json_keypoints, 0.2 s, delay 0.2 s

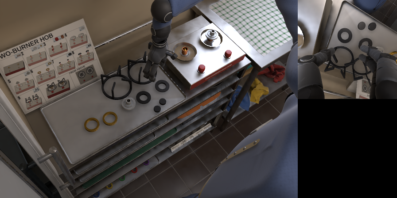R 671 -200 134, 0 0 -100, -19 98 0, 73, tips 0 -49 177, 15 47 178, -15 47 178. Base. Camera 143 457 1229, 34 -40 -85, -71 -70 4
{"arm": {"points": [671.2, -200.0, 254.3, 679.8, -245.9, 134.3, 661.8, -154.3, 134.3], "thumb": [0.0, -48.7, 176.6], "index": [15.2, 47.2, 177.9], "middle": [-15.2, 47.0, 177.9]}, "base": [0.0, 0.0, 0.000]}

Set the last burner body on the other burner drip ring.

{"arm": {"points": [676.2, -102.0, 230.9, 690.4, -146.4, 110.9, 662.8, -57.2, 110.9], "index": [15.2, 48.1, 177.9], "middle": [-15.2, 47.3, 177.9]}}
